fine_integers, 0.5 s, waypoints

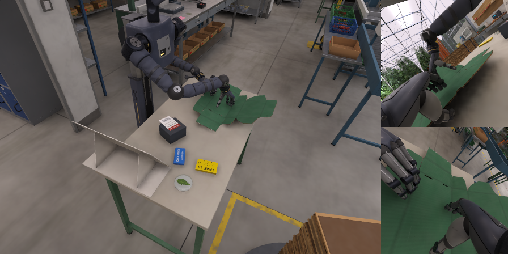R 536 87 841, -8 -21 -97, 35 91 -22, 96, tips 15 -11 124, 21 102 125, 4 105 125, -13 105 122, -28 103 103. L 397 148 837, 55 -25 -80, -72 34 -60, 56, tips 15 -11 124, 21 -82 125, 4 -83 125, -12 -83 122, -27 -85 109. Base. Camera 912 -1082 1721, -35 65 -68, 86 50 4
53634,8742,84145,-5666,-30330,3435,9600,1541,-1051,12358,2102,10202,12546,415,10451,12520,-1282,10455,12191,-2775,10263,10322,39725,14848,83664,-14489,22687,-7606,5627,1500,-1113,12441,2105,-8222,12521,443,-8260,12536,-1244,-8328,12175,-2746,-8492,10888,0,0,0

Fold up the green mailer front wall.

53554,8614,82101,-5657,-30540,2203,9600,1559,-1102,12304,2104,10393,12486,420,10433,12522,-1279,10431,12185,-2766,10235,10287,39727,14813,83640,-14487,22692,-7597,5566,1521,-1127,12469,2111,-8210,12522,442,-8244,12533,-1248,-8312,12173,-2712,-8504,10933,0,1,0
